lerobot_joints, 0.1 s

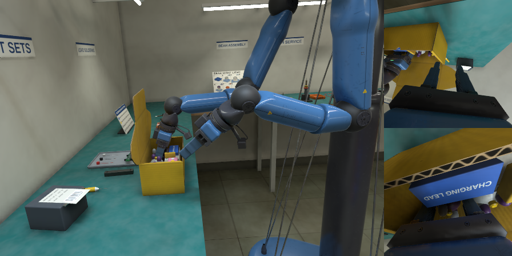R joints -18 21 70 -8 -73 24, 615 -78 49, 34 -4 -94, 10 100 0, 61. L joints 8 -14 123 22 -67 -29, 494 196 177, 70 -25 -67, 34 94 0, 40. Torso joints 753. Base. Camera 489 912 449, -1 -96 -28, -100 3 -6
{"right_j1.pos": -17.6, "right_j2.pos": 20.9, "right_j3.pos": 69.9, "right_j4.pos": -8.2, "right_j5.pos": -72.7, "right_j6.pos": 24.4, "right_grip.pos": 65, "left_j1.pos": 8.1, "left_j2.pos": -13.8, "left_j3.pos": 123.3, "left_j4.pos": 22.2, "left_j5.pos": -66.8, "left_j6.pos": -28.8, "left_grip.pos": 42, "t1.pos": 753.1, "forward.pos": 0.0, "left.pos": 0.0, "turn_left.pos": 0.0}

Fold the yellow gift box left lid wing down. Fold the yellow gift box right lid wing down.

{"right_j1.pos": -17.7, "right_j2.pos": 20.5, "right_j3.pos": 71.6, "right_j4.pos": -8.2, "right_j5.pos": -73.9, "right_j6.pos": 24.3, "right_grip.pos": 74, "left_j1.pos": 8.8, "left_j2.pos": -12.6, "left_j3.pos": 122.7, "left_j4.pos": 23.3, "left_j5.pos": -68.6, "left_j6.pos": -30.6, "left_grip.pos": 42, "t1.pos": 753.1, "forward.pos": 0.2, "left.pos": 0.0, "turn_left.pos": 0.0}
